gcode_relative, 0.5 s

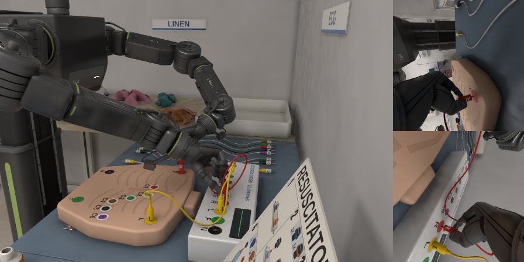R 578 -249 98, 66 -42 -63, 50 87 -5, 2, tips 14 28 104, 15 48 106, 6 37 55, -8 36 49, -18 34 44. L 438 -70 75, 0 -77 -63, 100 0 0, 1, tips 14 -30 104, 14 -49 106, 6 -37 55, -8 -36 49, -18 -34 44. Base. Camera 662 -892 431, -21 93 -30, 98 22 0

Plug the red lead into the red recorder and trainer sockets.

T1 G91 G1 X-0.1 Y-1.6 Z-8.2 A0.0 B0.0 C0.0 S0.0
T1 M100 (thumb) 3.2 14.1 -8.1
T1 M100 (index) 3.0 -13.7 -9.0
T1 M100 (middle) 0.0 1.0 -0.8
T1 M100 (little) -0.3 1.0 -0.9
T2 G91 G1 X2.1 Y-0.3 Z-7.0 A0.0 B0.0 C0.0 S0.0
T2 M100 (thumb) 3.7 -14.5 -9.3
T2 M100 (index) 3.9 14.5 -10.7
T2 M100 (middle) 0.0 -0.9 -1.5
T2 M100 (ring) -0.2 0.3 -1.7
T2 M100 (little) -0.3 -1.0 -0.5
